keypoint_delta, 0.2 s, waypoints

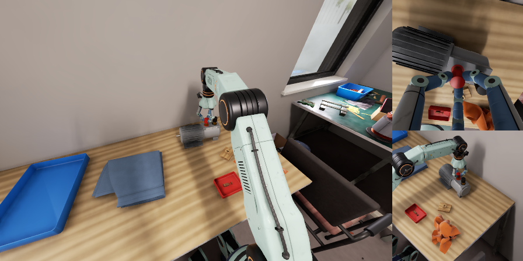R 63 451 644, 0 100 -1, 100 0 5, 21, tips 0 -19 145, 16 8 146, -15 10 145. Base. Head -34 40. Camera 608, 0 64 77, 100 0 0

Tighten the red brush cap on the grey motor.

R499499501515500504485500496t500519490i474487483m522483484 B500500500
